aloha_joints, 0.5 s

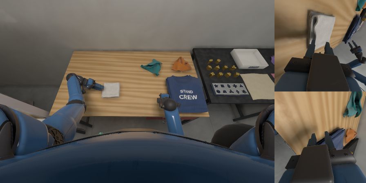R joints -9 -22 124 -6 -68 -78, 418 -181 916, 56 0 -83, 83 -4 56, 31. L joints 30 30 47 41 -101 -31, 531 310 869, 1 -73 -68, -1 -68 73, 35. Torso joints 757. Base. Head 0 63. Camera 93 0 1663, 46 0 -89, 0 -100 0
[0.521, 0.530, 0.822, 0.712, -1.770, -0.536, 0.37, -0.162, -0.386, 2.166, -0.101, -1.192, -1.358, 0.33, 0.757, 0.000, 0.000, 0.000, 0.001, 1.098]

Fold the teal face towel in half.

[0.447, 0.412, 1.174, 0.640, -1.822, -0.447, 0.40, -0.136, -0.265, 2.121, -0.080, -1.383, -1.124, 0.36, 0.757, 0.000, 0.000, 0.000, 0.002, 1.098]
